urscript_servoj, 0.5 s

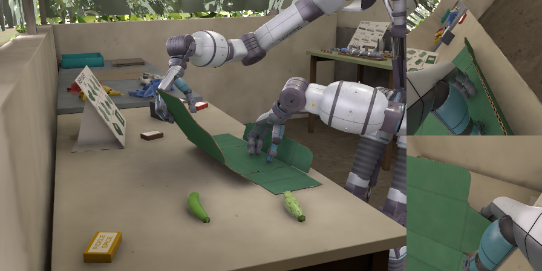R joints 45 47 -32 92 64 -69 38, 711 -291 927, -22 45 -87, 96 -6 -27, 64, tips 21 17 153, 30 104 154, 6 99 155. L joints 36 25 -50 106 54 -64 -51, 531 -68 804, 26 -6 -97, 11 99 -3, 61, tips 20 -17 153, 30 -100 154, 6 -99 154. Torso joints 546. Base. Camera 1411 1058 1285, -48 -83 -28, -86 51 -3
servoj([0.7870, 0.8262, -0.5651, 1.6127, 1.1098, -1.2059, 0.6614]) # right
rq_move(117) # right
set_thumb([0.021, 0.017, 0.153]) # right
set_index([0.030, 0.104, 0.154]) # right
set_middle([0.006, 0.099, 0.155]) # right
servoj([0.6352, 0.4434, -0.8675, 1.8418, 0.9380, -1.1208, -0.8985]) # left
rq_move(123) # left
set_thumb([0.020, -0.017, 0.153]) # left
set_index([0.030, -0.100, 0.154]) # left
set_middle([0.006, -0.099, 0.154]) # left
set_torso([0.546])
set_base([0.000, 0.000, 0.0000])

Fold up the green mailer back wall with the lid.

servoj([0.7448, 0.6687, -0.4590, 1.2413, 1.4340, -1.1954, 0.5728]) # right
rq_move(118) # right
set_thumb([0.021, 0.016, 0.153]) # right
set_index([0.030, 0.101, 0.155]) # right
set_middle([0.006, 0.100, 0.155]) # right
servoj([0.6324, 0.4384, -0.8748, 1.8027, 0.9525, -1.0973, -0.9431]) # left
rq_move(132) # left
set_thumb([0.021, -0.022, 0.153]) # left
set_index([0.032, -0.101, 0.155]) # left
set_middle([0.006, -0.100, 0.154]) # left
set_torso([0.544])
set_base([0.000, 0.000, 0.0001])
